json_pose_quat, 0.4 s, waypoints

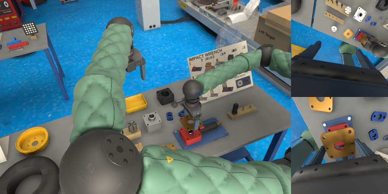R 600 135 141, 0 -1 -100, 98 -19 0, 92. L 638 415 502, 0 0 -100, 0 -100 0, 110. Camera 3 675 1035, 66 -33 -67, -52 -85 -9
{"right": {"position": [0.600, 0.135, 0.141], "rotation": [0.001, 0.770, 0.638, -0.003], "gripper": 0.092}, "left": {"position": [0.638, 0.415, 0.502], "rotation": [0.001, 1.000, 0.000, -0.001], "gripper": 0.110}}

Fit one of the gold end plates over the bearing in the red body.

{"right": {"position": [0.600, 0.135, 0.121], "gripper": 0.080}, "left": {"position": [0.639, 0.415, 0.501], "rotation": [0.000, 1.000, 0.000, 0.000]}}
